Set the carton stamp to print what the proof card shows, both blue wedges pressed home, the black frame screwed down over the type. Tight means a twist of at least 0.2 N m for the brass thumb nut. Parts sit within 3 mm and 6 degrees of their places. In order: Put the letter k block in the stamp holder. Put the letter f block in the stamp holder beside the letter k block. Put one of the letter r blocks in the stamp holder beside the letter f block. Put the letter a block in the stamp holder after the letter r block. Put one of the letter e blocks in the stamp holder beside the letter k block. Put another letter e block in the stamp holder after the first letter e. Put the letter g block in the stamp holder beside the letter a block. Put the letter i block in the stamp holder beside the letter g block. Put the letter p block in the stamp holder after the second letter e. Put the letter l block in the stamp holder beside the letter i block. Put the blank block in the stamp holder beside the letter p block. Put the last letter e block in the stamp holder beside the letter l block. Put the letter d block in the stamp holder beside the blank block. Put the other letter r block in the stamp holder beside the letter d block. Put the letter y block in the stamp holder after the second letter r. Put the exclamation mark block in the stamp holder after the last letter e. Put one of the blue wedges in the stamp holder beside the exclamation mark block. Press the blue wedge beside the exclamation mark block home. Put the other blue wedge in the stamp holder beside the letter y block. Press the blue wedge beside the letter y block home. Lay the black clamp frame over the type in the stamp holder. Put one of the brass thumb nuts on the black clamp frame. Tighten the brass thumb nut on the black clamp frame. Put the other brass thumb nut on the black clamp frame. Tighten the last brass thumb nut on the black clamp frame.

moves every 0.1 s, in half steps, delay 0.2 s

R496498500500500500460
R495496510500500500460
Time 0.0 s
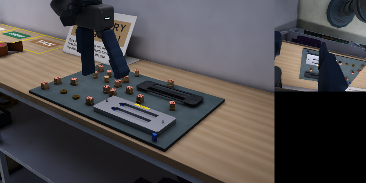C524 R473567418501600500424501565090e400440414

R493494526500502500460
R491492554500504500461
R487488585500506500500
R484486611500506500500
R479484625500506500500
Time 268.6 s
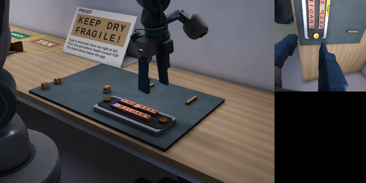C524 R519591463517598513576479561060e430482426

done
